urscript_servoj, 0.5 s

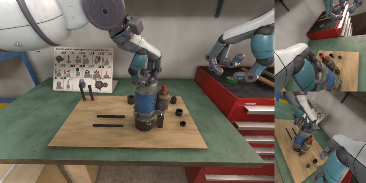R joints 2 109 61 127 106 -66 24, 569 -240 298, 0 0 -100, 85 53 0, 12, tips 24 36 134, 26 81 136, 9 54 93. L joints 145 41 -88 119 91 -65 36, 631 -19 241, 0 1 -100, -69 72 1, 4, tips 24 -41 133, 26 -76 135, 9 -55 89. Torso joints 324. Base. Camera 256 2 437, 86 2 -52, 2 -100 0
servoj([0.0346, 1.9101, 1.0697, 2.2140, 1.8445, -1.1595, 0.4166]) # right
rq_move(230) # right
set_thumb([0.024, 0.036, 0.134]) # right
set_index([0.026, 0.081, 0.136]) # right
set_middle([0.009, 0.054, 0.093]) # right
servoj([2.5296, 0.7201, -1.5420, 2.0704, 1.5802, -1.1410, 0.6282]) # left
rq_move(247) # left
set_thumb([0.024, -0.041, 0.133]) # left
set_index([0.026, -0.076, 0.135]) # left
set_middle([0.009, -0.055, 0.089]) # left
set_torso([0.324])
set_base([0.000, 0.000, 0.0000])

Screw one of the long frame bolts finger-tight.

servoj([0.0345, 1.9114, 1.0697, 2.2144, 1.8434, -1.1590, 0.4178]) # right
rq_move(229) # right
set_thumb([0.024, 0.035, 0.133]) # right
servoj([2.6576, 0.5914, -1.6364, 2.1329, 1.3799, -1.4855, 1.5189]) # left
rq_move(248) # left
set_middle([0.008, -0.054, 0.092]) # left
set_base([0.000, 0.000, 0.0002])
